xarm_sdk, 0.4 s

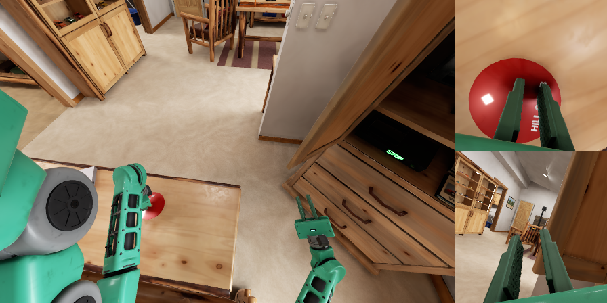R 558 99 946, 19 92 36, 76 -37 53, 24. L -21 389 802, -25 -5 -97, -23 97 1, 19. Base. Head 63 56. Camera 232 64 1500, 26 50 -83, 89 -46 0
right.set_servo_cartesian([557.9, 99.2, 945.9, 56.2, -50.2, -164.5])
right.set_gripper_position(198)
left.set_servo_cartesian([-20.7, 389.0, 801.6, 179.3, -14.9, -166.7])
left.set_gripper_position(158)
base.move(0.0, 0.0, 0.0)
head.move(62.9, 55.9)

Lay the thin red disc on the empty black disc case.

right.set_servo_cartesian([501.3, 107.6, 907.4, 69.2, -35.1, -167.2])
left.set_servo_cartesian([63.3, 340.1, 797.5, 179.9, -12.7, -168.2])
left.set_gripper_position(165)
base.move(-0.2, 0.1, 0.0)
